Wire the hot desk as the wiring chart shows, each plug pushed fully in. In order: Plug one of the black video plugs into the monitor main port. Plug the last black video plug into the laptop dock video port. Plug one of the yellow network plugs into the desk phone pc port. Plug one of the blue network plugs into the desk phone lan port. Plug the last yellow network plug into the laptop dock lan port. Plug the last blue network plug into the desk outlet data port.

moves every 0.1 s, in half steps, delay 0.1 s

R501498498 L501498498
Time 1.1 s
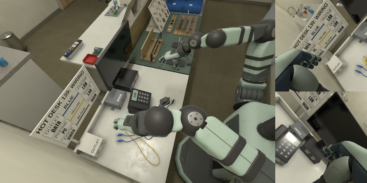C557 R532642378500600500406500534080t513490603i518589604m503589605r489590602e625596376 L487620290500600500594500465081t513510603i518411604m503411605r489410602e568590242

R501494498 L502494497
R503480499e497482501 L504480498e499482502
R504462498e497464501 L503464499e497464501
R504450498e498454499 L503450499e498456503
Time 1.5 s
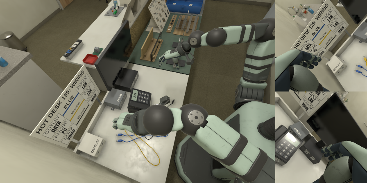C557 R532639378501600500406500535080t513490603i518589604m503589605r489590602e624595376 L487617290500600500594500465081t513510603i518411604m503411605r489410602e568589242

R504450498e497456498 L502450497e497458505
R501452498e497458498 L502452497e497460505
R499464497e496460502 L501464498e496460499
R501480498e497472505 L501482498e496470495
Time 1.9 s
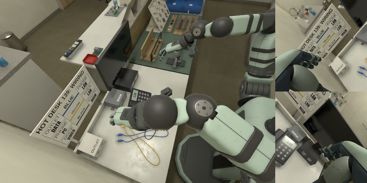C557 R532629378500600500406500534080t513490603i518589604m503589605r489590602e625585376 L487607290500600500594500465081t513510603i518411604m503411605r489410602e568579243

L501494498
hold
R501500498
hold
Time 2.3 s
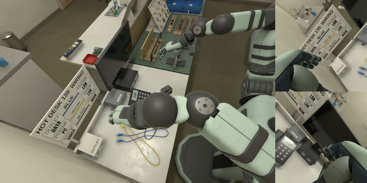C557 R532628378500600500406500534080t513490603i518589604m503589605r489590602e625581377 L487605290500600500594500465081t513510603i518411604m503411605r489410602e568575242

hold
B504499496
B514497487
B526494476
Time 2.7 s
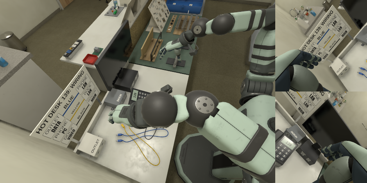C557 R533627378500600500406500535080t513490603i518589604m503589605r489590602e624581377 L487605290500600500593500464081t513510603i518411604m503411605r489410602e567575243

B537490467
B544488460
B548487457
B546488458
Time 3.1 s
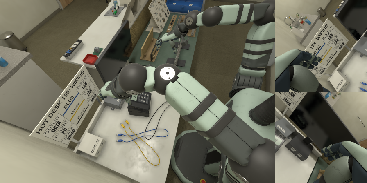C557 R528628398501600500411500545080t513490603i518589604m503589605r489590602e621581385 L473606316500600500589500454081t513510603i518411604m503411605r489410602e551575257

B541489462
B533491469
B523494479
B510498491
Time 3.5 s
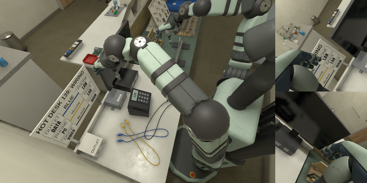C557 R528628419500600500416501554080t513490603i518589604m503589605r489590602e618581396 L464605343500600500584500445081t513510603i518411604m503411605r489410602e535575277

hold
hold
R502496494
hold
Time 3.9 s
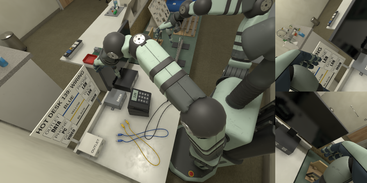C557 R528627419500600500416500555080t513490603i518589604m503589605r489590602e618581398 L464605343500600500583500445081t513510603i518411604m503411605r489410602e532575279

hold
hold
hold
hold
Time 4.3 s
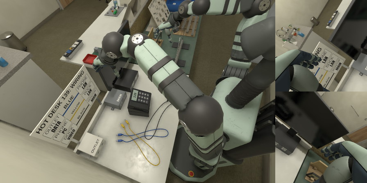C557 R527628420501600500416501555080t513490603i518589604m503589605r489590602e617581398 L463606345500600500583500445081t513510603i518411604m503411605r489410602e532575280

hold
R502500504499508502500e493504507
R505502511499518502500e490508515
R506504509498526503500e485510519
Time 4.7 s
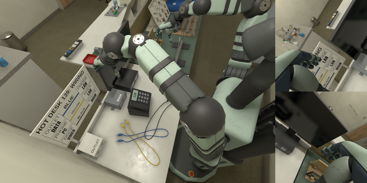C557 R528628421500600499419500558080t513490603i518589604m503589605r489590602e617582398 L464605344500600500583500445081t513510603i518411604m503411605r489410602e532575280

R507506504498534503500e483506510
R507512500497538505500
R508514496498538506500
R507518493499536504500
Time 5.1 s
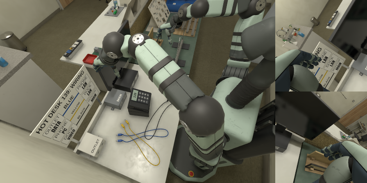C557 R529629422497600498433500574080t513490603i518589604m503589605r489590602e614583401 L464605345500600500583500445081t513510603i518411604m503411605r489410602e532575280

R507522493499536504500
R509528494498538506500e478490483
R510532492498538506500
R511534488499538504500
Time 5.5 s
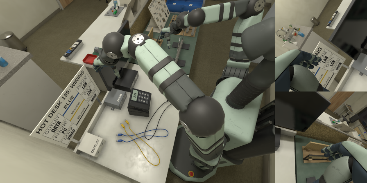C557 R530636421492600498460498591080t513490603i518589604m503589605r489590602e611581398 L463605344500600500583500445081t513510603i518411604m503411605r489410602e532575280

R510538485501538506500
R510540485501536506500e468492476
R513544485501538506500e464492471
R512546482501538506500e460494473
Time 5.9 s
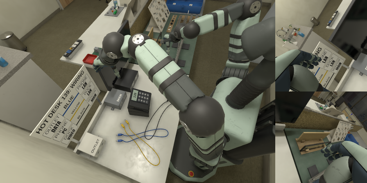C557 R532644419488599501487497599080t513490603i518589604m503589605r489590602e605579394 L463605344500600500583500445081t513510603i518411604m503411605r489410602e532575280

R512550482501538506500e455496474
R512554479501538506500e450496466
R512554479503538507500e448502467
R513556477504538505500
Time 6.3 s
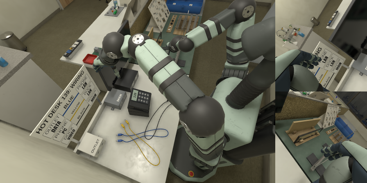C557 R535656415485599507515496599080t513490603i518589604m503589605r489590602e596578387 L463605344500600500583500445081t513510603i518411604m503411605r489410602e532575280

R513558477502536504500e441514477
R513560477504536505500e440514471
R513560477504538505500e438522477
R512560475504538505500
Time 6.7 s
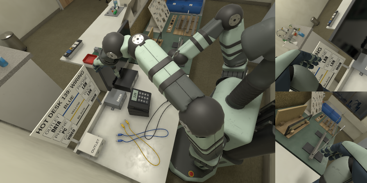C557 R537669410484598514542494591080t513490603i518589604m503589605r489590602e584580381 L463605344500600500583500445081t513510603i518411604m503411605r489410602e532575280

R512560475504538505500e438532485
R511558476504538505500e439532476
R510558475505538503500
R511558473505538503500
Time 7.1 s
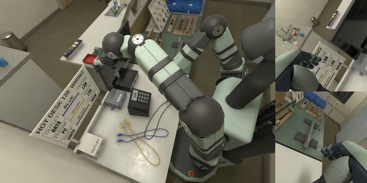C557 R540682406486597521566493575080t513490603i518589604m503589605r489590602e571587377 L463605344500600500583500445081t513510603i518411604m503411605r489410602e532575280

R511558473505538503500
R510556475503538502500
R507552476504536501500
R505550475506536502500
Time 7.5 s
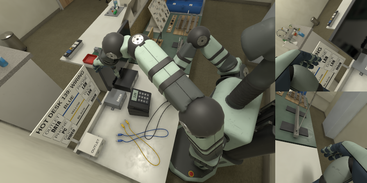C557 R541694400491596528584492553080t513490603i518589604m503589605r489590602e560597376 L463605344500600500583500445081t513510603i518411604m503411605r489410602e532575280

R506548473506538502500
R505546475504538501500
R503544473504538501500
R501538474506536502500
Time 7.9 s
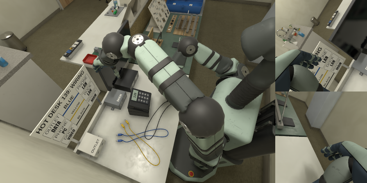C557 R542705395500594533596491527080t513490603i518589604m503589605r489590602e551608376 L463605344500600500583500445081t513510603i518411604m503411605r489410602e532575280

R499536473507536500500
R496532473506536499500
R496528473504538498500
R495524472506538499500e485536487
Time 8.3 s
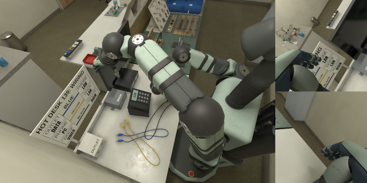C557 R542712389510593536599490499080t513490603i518589604m503589605r489590602e546619376 L463605344500600500583500445081t513510603i518411604m503411605r489410602e532575280

R493522471506538499500e487532484
R490518472504536498500
R487514469504536498500
R485512468504538498500
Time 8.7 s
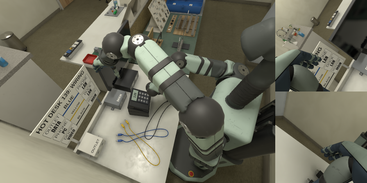C557 R540717382522591536595488471080t513490603i518589604m503589605r489590602e543626374 L463605344500600500583500445081t513510603i518411604m503411605r489410602e532575280

R485510468504536498500
R486506474504530498500e495518487
R490502479503520499500
R497498491500510500500
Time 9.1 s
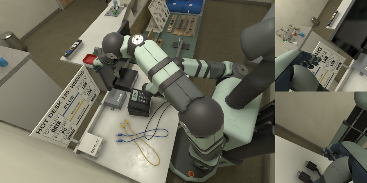C557 R537718376532589532585488448080t513490603i518589604m503589605r489590602e541633371 L463605344500600500583500445081t513510603i518411604m503411605r489410602e532575280

R502500497
hold
hold
hold
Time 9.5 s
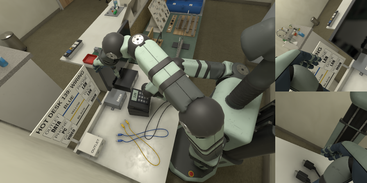C557 R536718375533589531583488446080t513490603i518589604m503589605r489590602e541633371 L463605344500600500583500445081t513510603i518411604m503411605r489410602e532575280

hold
R504498501
R507498500
hold
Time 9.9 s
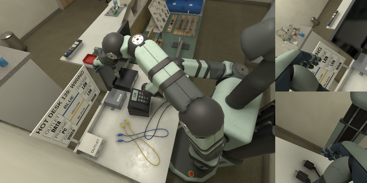C557 R536718375533589531583488446080t513490603i518589604m503589605r489590602e541633371 L463605344500600500583500445081t513510603i518411604m503411605r489410602e532575280

R504498501
hold
hold
Rt500512501i500499500m500488500r500492501
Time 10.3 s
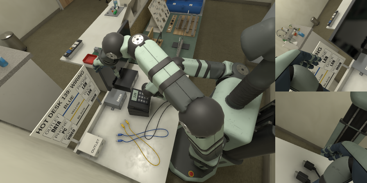C557 R537718375533589531583488446080t513490603i518589604m503589605r489590602e541633372 L463605344500600500583500445081t513510603i518411604m503411605r489410602e532575280

Rt499520502i501490503m500483501r499483503
Rt499531501i500489502m500484500r498483502
Rt500526500i500490502m500486500r498483501
Rt501518499m500490499r499484499
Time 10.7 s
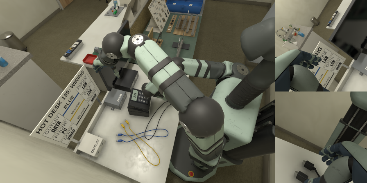C557 R537718375533589531583488446049t512514606i518579607m503573606r488573605e541633372 L463605344500600500583500445081t513510603i518411604m503411605r489410602e532575280

Ri500494500r501484498
Ri500494500r502485497
Ri500495500m500499500r502485495
Ri500495499r502486494
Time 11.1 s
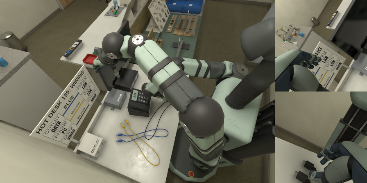C557 R537718375533589531583488446029t513526605i518572607m503565605r489554602e541633372 L463605344500600500583500445081t513510603i518411604m503411605r489410602e532575280

Ri500495499r502486493
Ri500496499r502487492
Ri500497499r501488491
R504502501r501489490
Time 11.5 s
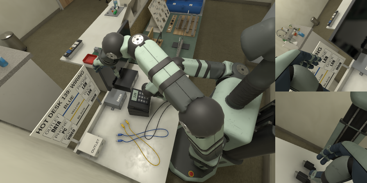C557 R537718375533589531583488446026t513527605i518566606m503564605r492536593e541633372 L463605344500600500583500445081t513510603i518411604m503411605r489410602e532575280

R509520504r501490490
R515540510500496500500r502491489
R515556510500494500500r501494491
R512560508502496501500r501497493
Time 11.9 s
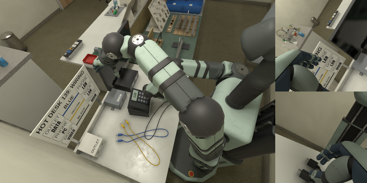C557 R538724377533589531584487448025t513527605i518565605m503564605r493523580e541636373 L463605344500600500583500445081t513510603i518411604m503411605r489410602e532575280

R508548503502498501500r500499494
R504534501r500500495
R504518501r500500495
Rr500501495
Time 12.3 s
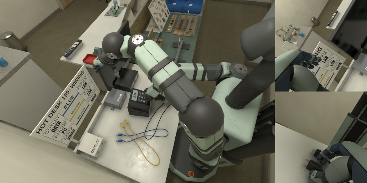C557 R539734377532589532585488449025t513527605i518565605m503564605r493522572e540645373 L463605344500600500583500445081t513510603i518411604m503411605r489410602e532575280

Rr500501495
Rr500501496
Rr500501496
Rt500506500i500494500m500494500r500501496
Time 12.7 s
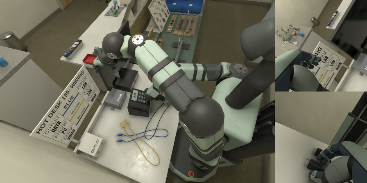C557 R539734377532589532585488449025t513527605i518565605m503564605r493523566e540645373 L463605344500600500583500445081t513510603i518411604m503411605r489410602e532575280

Rt502516496i501493501m499492502r500502496
Ri501489499m500491500r499502496
Ri500488498m500489499r499502496
Rt501508497i499486496m501488497r499502496
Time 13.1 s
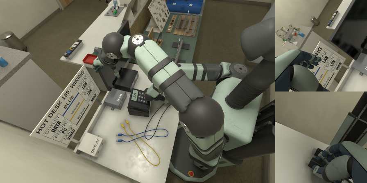C557 R539734377532589532585488449007t514538602i519558606m503557606r493525561e540645373 L463605344500600500583500445081t513510603i518411604m503411605r489410602e532575280

Rt501512495i499486496m500488496r500502496
Ri499485495m501487495
Ri499485494m501486493r500501499
Rt500515494m501486492
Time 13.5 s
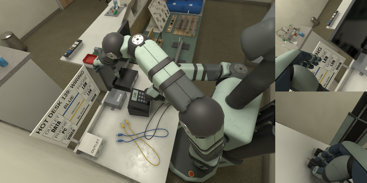C557 R539734377532589532585488449005t515534604i519553605m503551606r492527556e540645373 L463605344500600500583500445081t513510603i518411604m503411605r489410602e532575280

Rt499516493m501486492
hold
hold
Rt500518492i498486493m499488495
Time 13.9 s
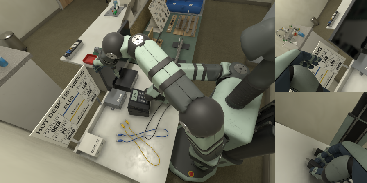C557 R539734377532589532585488449005t515531605i519550604m505549604r492528556e540645373 L463605344500600500583500445081t513510603i518411604m503411605r489410602e532575280

Rt500520491i498486494
Rt499521491
Ri499487494m500490495
Rt498522491
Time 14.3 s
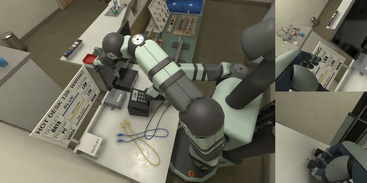C557 R539734377532589532585488449005t514531605i518549603m504548604r492528556e540645373 L463605344500600500583500445081t513510603i518411604m503411605r489410602e532575280

Rt497522490
hold
hold
hold
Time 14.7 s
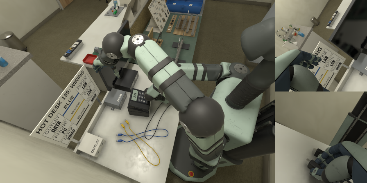C557 R539734377532589532585488449005t514531605i518549603m503548604r492528556e540645373 L463605344500600500583500445081t513510603i518411604m503411605r489410602e532575280

R503486499502490504500 L521502480498496499500
R503472499503480507500 L536508464499490497500e506494466
R504456501505474511500 L543530469499478494500e497498469
R506448502505468513500 L539560485497470491500
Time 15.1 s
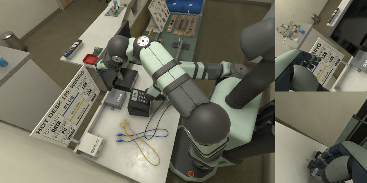C557 R539730377526590536590492457005t513530604i518549603m503548604r492528556e541641373 L468607340502600500586499449081t513510603i518411604m503411605r489410602e534574275

R505446511505466513500 L526584515496470488500
R504446515505466513500 L510594538498474489500
R502444518504466515500 L502598550498476492500
R502442518502464516500 L499598552497478493500
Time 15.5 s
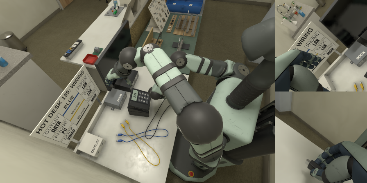C557 R539718380505590544598503481005t512530604i518549603m503548604r492528556e543626375 L472625344510600499595490469081t513510603i518411604m503411605r489410602e530576277

R504444519500464514500 L499594552499482494500
R504444522500464514500 L497594554502482494500
R503448521500466514500 L496594553502482494500
R501454520500466514500 L495594554501484496500
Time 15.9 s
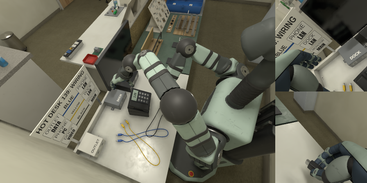C557 R538707384483589542599515508005t512530604i518549603m503548604r492528556e550611378 L471646355515599500597485483081t513510603i518411604m503411605r489410602e522581289

R504460519497466515500 L495594554501484496500
R503466517497466515500 L496594553502484494500
R504474512495466514500 L497594551502482494500
R504482508494466513500 L495596550501480496500
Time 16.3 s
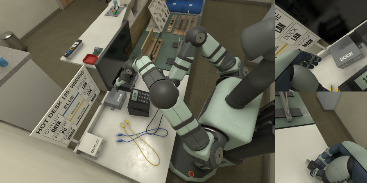C557 R537699388463587534591526532005t512530604i518548603m503548604r492528556e559600381 L469667367519598503598481495081t513510603i518411604m503411605r489410602e515591304

R504490505495472511500 L495598547502480494500
R503496502496480509500 L498598542503478492500
R503498499 L502602533503474492500
L508600524504472493500
